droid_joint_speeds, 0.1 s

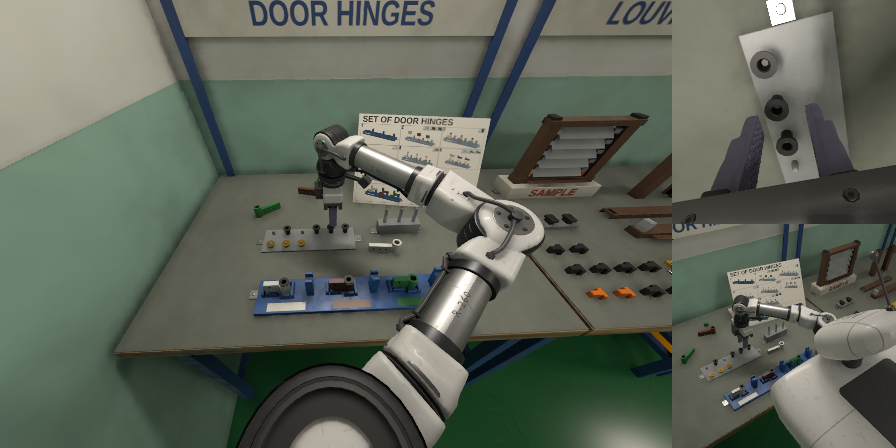R joints 53 99 -83 102 -80 95 -40, 740 -15 79, 0 0 -100, -100 1 0, 35. Torso joints 574. Base. Camera 252 -3 519, 72 -3 -69, -4 -100 0

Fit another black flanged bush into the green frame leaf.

[-0.02, 0.00, 0.00, -0.02, -0.01, 0.00, -0.04, 0.68, 0.000, 0.000, 0.000, 0.00]
